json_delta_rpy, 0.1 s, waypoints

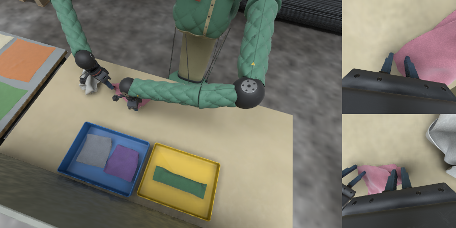R 601 -393 46, 0 31 -95, -32 -90 -29, 13. L 658 -209 14, -1 0 -100, -95 -32 1, 31. Base. Camera 988 84 847, -39 -9 -92, -31 95 4

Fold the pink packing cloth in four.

{"right": {"position": {"x": -0.5, "y": -0.8, "z": -0.1}, "grip": 0.06}, "left": {"position": {"x": -1.4, "y": -0.2, "z": -4.4}, "rotation": {"roll": -0.1, "pitch": 0.3, "yaw": -0.1}, "grip": 0.23}, "base": {"forward": -0.1, "left": 0.0, "turn_left": 0.0}}
